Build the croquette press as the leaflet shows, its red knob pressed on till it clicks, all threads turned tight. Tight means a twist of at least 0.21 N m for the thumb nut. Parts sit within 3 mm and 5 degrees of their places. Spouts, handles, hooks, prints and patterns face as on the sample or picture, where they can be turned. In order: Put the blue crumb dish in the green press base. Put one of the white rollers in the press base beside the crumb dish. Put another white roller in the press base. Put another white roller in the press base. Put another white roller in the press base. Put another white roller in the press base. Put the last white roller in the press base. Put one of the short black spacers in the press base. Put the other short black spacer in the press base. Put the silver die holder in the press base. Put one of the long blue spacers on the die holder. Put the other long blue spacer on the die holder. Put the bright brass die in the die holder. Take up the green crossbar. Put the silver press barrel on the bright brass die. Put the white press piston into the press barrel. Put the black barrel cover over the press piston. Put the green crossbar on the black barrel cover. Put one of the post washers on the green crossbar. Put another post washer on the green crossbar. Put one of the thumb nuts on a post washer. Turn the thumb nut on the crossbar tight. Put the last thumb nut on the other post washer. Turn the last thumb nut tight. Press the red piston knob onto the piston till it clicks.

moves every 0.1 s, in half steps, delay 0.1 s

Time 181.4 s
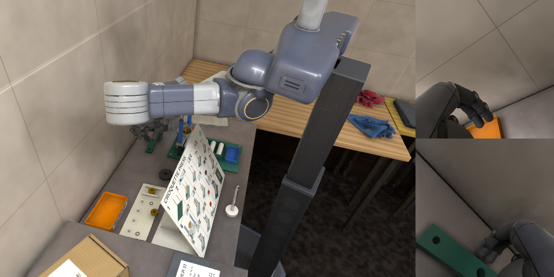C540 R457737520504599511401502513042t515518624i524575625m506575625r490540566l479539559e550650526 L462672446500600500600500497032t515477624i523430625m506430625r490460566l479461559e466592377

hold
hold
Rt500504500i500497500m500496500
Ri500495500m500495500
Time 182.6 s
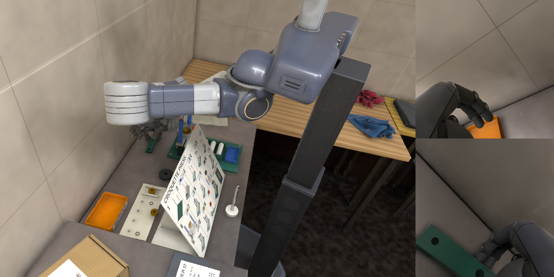C540 R456737520504599512401502513029t515522625i524565626m507566625r490540566l479539559e549650526 L462672446500600499600500497032t515477624i523430625m506430625r490460566l479461559e466592377

Rt501512498i499496499m500494499r500501498l500501499
Rt501518496i499494498m499491498r500500497l500500497
R507500501t502519495i499492497m499491497r500500497l501500497
R507492501i499491498r500500497l501500497
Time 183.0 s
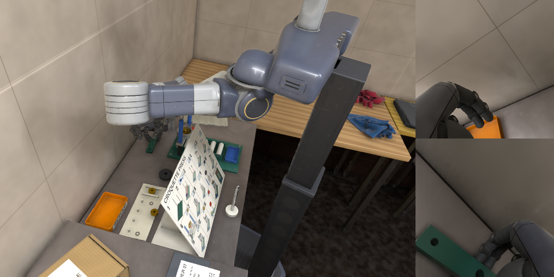C540 R456737520504599512401502513025t515524624i524565625m506565625r490540564l479539557e550650526 L462672446500600499600500497032t515477624i523430625m506430625r490460566l479461559e466592377

R504480501r500500497
R503474500t501517496r500500497l500500498
R503474500r500500497l500500498
R503482500
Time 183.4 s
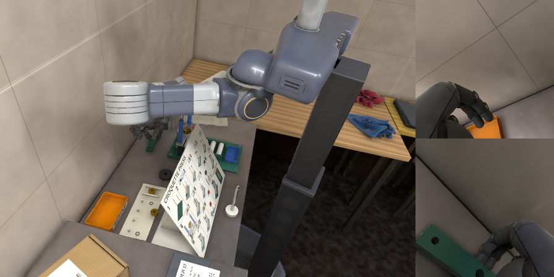C540 R457734520504599512401503513025t515525624i524565626m506565625r491540560l479539554e551650528 L462672446500600499600500497032t515477624i523430625m506430625r490460566l479461559e466592377

Rr500501497l500501498
hold
hold
R503466500r499501499l500501499 Lt500508500i500491500m500491500
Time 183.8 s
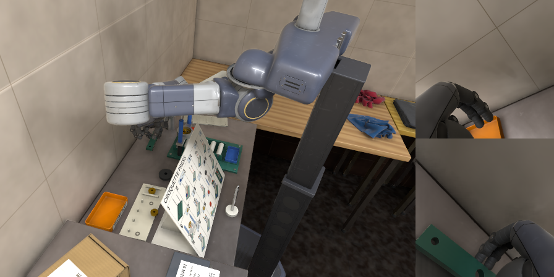C540 R457733520504599512401503513025t515525624i524565626m506565625r491541557l479540552e551650529 L462672446500600499600500497032t515477624i523430625m506430625r490460566l479461559e466592377

R504434501 L503496500t500517500i500483500m500483500
R509412505499496502500e518480541 Lt500518500i500482500m500482500
R512402507497492500500r500502499l500501499e520474548
R518398513497490500500e523474548
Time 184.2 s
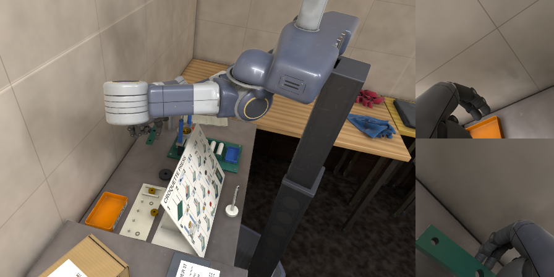C540 R458718521504599511401502511025t515525624i524565626m506565625r490542556l478541551e556646537 L462672446500600499600500497067t515494624i524412626m506412625r490460566l479461559e466592376

R523400516496490502500e527474546
R532404521494490501500e535472545
R542410527496490499500e541474545
R553420536497490500500e551478542
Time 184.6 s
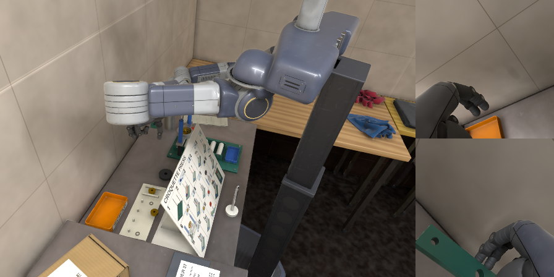C540 R463697525502600509400502504025t515525624i524565626m506565625r490543556l478542551e564641547 L462672446500600499600500497072t515497624i524410626m506410625r490460566l479461559e466592376

R562430544496490499500e562480538 L505498504
R568436546496488499500e567480535 L508494528503504500500
R571438546496488502500e571480531 L511492556504510501500
R574444546494490501500e573482525 L514500580504516501500
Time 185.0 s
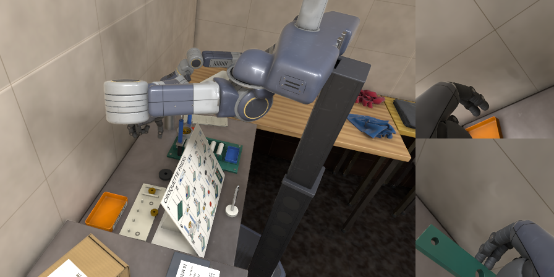C540 R477682534501600507400501495025t515525624i524565626m506565625r490543556l478542551e580637555 L463671451500600501600500494072t515497624i524410626m506410625r490460566l479461559e464593381

R575446547496490499500e573482519 L517508595504518498500
R579450545496490499500e575484513 L517514598506518499500
R585456542496490499500e579486506 L517516598506520499500
R589462538496490499500e582490498 L517518595506520499500
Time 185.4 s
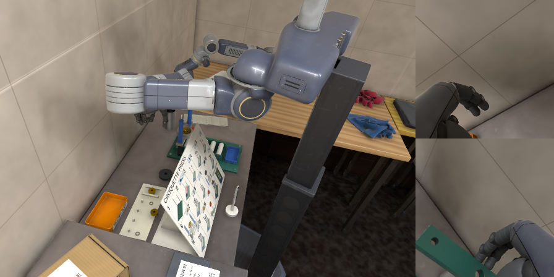C540 R494671544501600504401501488025t515525624i524565626m506565625r490543556l478542551e597634557 L466673472501600504598500481072t515497624i524410626m506410625r490460566l479461559e461598399

R591468537497490500500e580492491 L517518595507520498500
R593476536497490500500e579496483 L517518595508518499500
R594486534496490499500e576500475 L516516597508518499500
R595500533496494499500e574508465 L514518595506520499500
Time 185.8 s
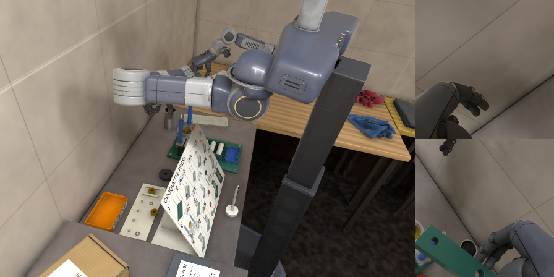C540 R514665552500600502402501480025t515525624i524565626m506565625r490543556l478542551e616633553 L470678494503600508594500467072t515497624i524410626m506410625r490460566l479461559e462603414

R589516530497496500500e569514458 L514520595506520499500
R567530520e551518461 L514520595507520498500
R544536510e528518469 L513520594507518498500
R520524504e513510485 L511526593505518497500
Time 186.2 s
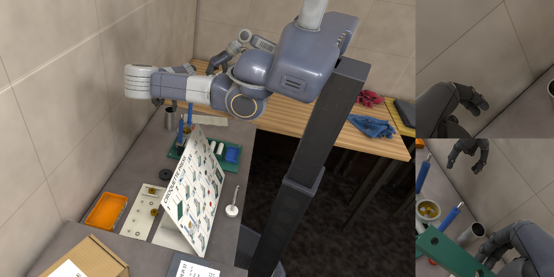C540 R531670558500600500403500477025t515525624i524565626m506565625r490543556l478542551e628638544 L473682516506599511588500453072t515497624i524410626m506410625r490460566l479461559e466608429

L508532590505520497500
L504538589507520498500e537530559
Rt500517495m500490496 L501540589508518496500e544534563
L499546585508518496500e551538561
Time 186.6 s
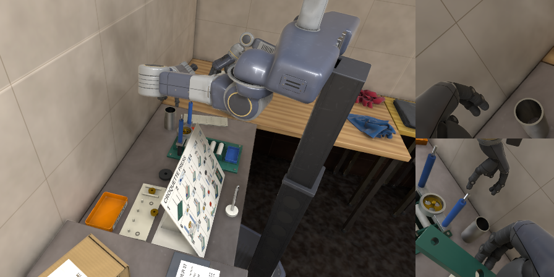C540 R532672559500600500403500477025t515525624i524565626m506565625r490543556l478542551e628638544 L475690537510599513580499440072t515497624i524410626m506410625r490460566l479461559e475614443

R503498497 L500554575505518497500
L497556550504512498500
L496554523503506500500
L498532506
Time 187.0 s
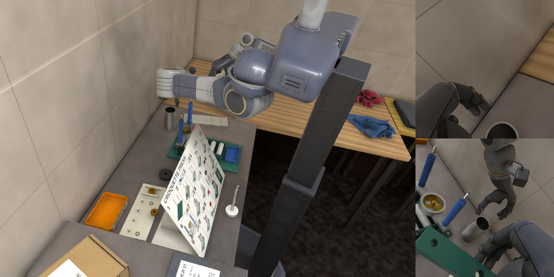C540 R532673559500600500403500477025t514524624i524564626m507564625r490543556l478542551e628638544 L475704552515598514573499431072t515497624i524410626m506410625r490460566l479461559e486623453

hold
L498498496
L498498496502500501500
hold
